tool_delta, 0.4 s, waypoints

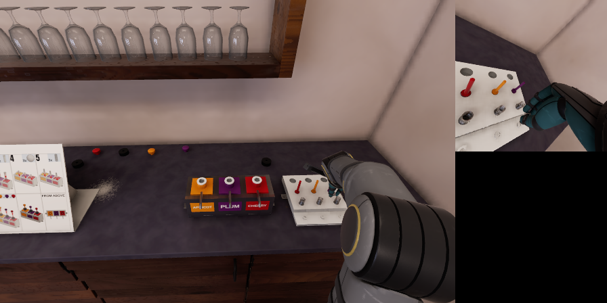R 346 536 451, 0 100 0, 78 -1 62, 5, tips 13 29 105, 18 47 105, 3 48 106. Base. Camera 662, 0 63 78, 100 0 0

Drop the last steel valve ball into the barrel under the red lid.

R589426478501500487495t499508498i500497499m501495499
